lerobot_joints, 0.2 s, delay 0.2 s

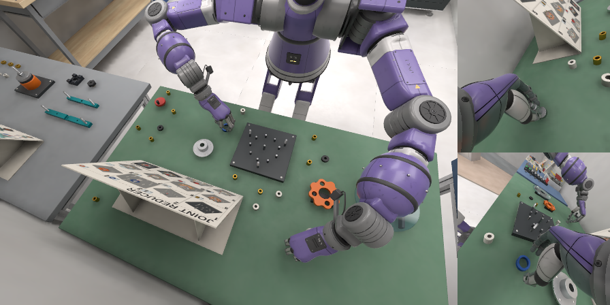R joints 58 80 -47 135 87 -50 -24, 343 -187 43, 0 0 -100, 34 94 0, 48, tips 15 15 124, 24 79 125, 6 78 125, -10 40 66. L joints 102 33 -79 54 99 -53 -38, 671 174 32, 0 0 -100, -64 76 0, 9, tips 15 -35 125, 24 -61 126, 6 -57 126, -10 -40 66. Torso joints 416. Base. Camera 774 58 696, -42 -24 -88, -36 93 -8
{"right_j1.pos": 57.7, "right_j2.pos": 80.4, "right_j3.pos": -47.5, "right_j4.pos": 134.7, "right_j5.pos": 86.5, "right_j6.pos": -49.5, "right_j7.pos": -24.2, "right_grip.pos": 50, "right_thumb_x.pos": 15.0, "right_thumb_y.pos": 15.1, "right_thumb_z.pos": 123.9, "right_index_x.pos": 23.8, "right_index_y.pos": 78.7, "right_index_z.pos": 125.1, "right_middle_x.pos": 5.9, "right_middle_y.pos": 78.3, "right_middle_z.pos": 124.8, "right_ring_x.pos": -10.0, "right_ring_y.pos": 40.4, "right_ring_z.pos": 66.3, "left_j1.pos": 101.8, "left_j2.pos": 32.7, "left_j3.pos": -78.6, "left_j4.pos": 53.9, "left_j5.pos": 99.4, "left_j6.pos": -53.5, "left_j7.pos": -37.5, "left_grip.pos": 9, "left_thumb_x.pos": 15.3, "left_thumb_y.pos": -34.5, "left_thumb_z.pos": 125.1, "left_index_x.pos": 23.7, "left_index_y.pos": -60.5, "left_index_z.pos": 125.7, "left_middle_x.pos": 5.8, "left_middle_y.pos": -56.8, "left_middle_z.pos": 126.0, "left_ring_x.pos": -10.0, "left_ring_y.pos": -39.9, "left_ring_z.pos": 66.4, "t1.pos": 416.2, "forward.pos": 0.0, "left.pos": 0.0, "turn_left.pos": 0.0}

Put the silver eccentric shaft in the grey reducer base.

{"right_j1.pos": 57.7, "right_j2.pos": 80.4, "right_j3.pos": -47.5, "right_j4.pos": 134.7, "right_j5.pos": 86.5, "right_j6.pos": -49.5, "right_j7.pos": -24.2, "right_grip.pos": 51, "right_thumb_x.pos": 15.1, "right_thumb_y.pos": 14.8, "right_thumb_z.pos": 123.9, "right_index_x.pos": 23.7, "right_index_y.pos": 79.0, "right_index_z.pos": 124.8, "right_middle_x.pos": 5.9, "right_middle_y.pos": 78.5, "right_middle_z.pos": 124.9, "right_ring_x.pos": -10.0, "right_ring_y.pos": 40.4, "right_ring_z.pos": 66.6, "left_j1.pos": 101.8, "left_j2.pos": 32.7, "left_j3.pos": -78.6, "left_j4.pos": 53.9, "left_j5.pos": 99.4, "left_j6.pos": -53.5, "left_j7.pos": -37.5, "left_grip.pos": 0, "left_thumb_x.pos": 15.3, "left_thumb_y.pos": -41.3, "left_thumb_z.pos": 122.2, "left_index_x.pos": 22.9, "left_index_y.pos": -57.5, "left_index_z.pos": 124.7, "left_middle_x.pos": 5.8, "left_middle_y.pos": -55.2, "left_middle_z.pos": 124.5, "left_ring_x.pos": -10.0, "left_ring_y.pos": -39.9, "left_ring_z.pos": 63.9, "t1.pos": 416.2, "forward.pos": -0.1, "left.pos": 0.0, "turn_left.pos": 0.0}
